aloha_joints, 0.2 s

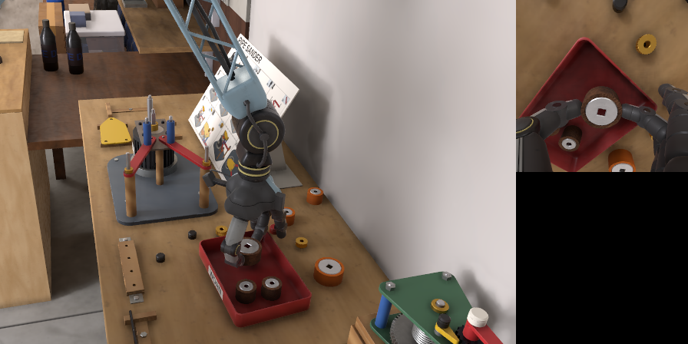R joints 35 40 -6 111 7 30 -50, 534 -392 877, -1 0 -100, 100 9 -1, 51, tips 0 -39 165, 30 94 177, 0 36 163, -30 97 176. Torso joints 537. Camera -220 -833 1572, 75 43 -51, 53 -84 7
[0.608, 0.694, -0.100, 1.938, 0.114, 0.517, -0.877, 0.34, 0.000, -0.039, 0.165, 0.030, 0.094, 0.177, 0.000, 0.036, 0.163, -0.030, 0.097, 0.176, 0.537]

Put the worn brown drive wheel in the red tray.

[0.612, 0.714, -0.095, 1.938, 0.117, 0.494, -0.880, 0.24, 0.000, -0.024, 0.159, 0.030, 0.094, 0.177, 0.000, 0.016, 0.157, -0.030, 0.097, 0.176, 0.538]
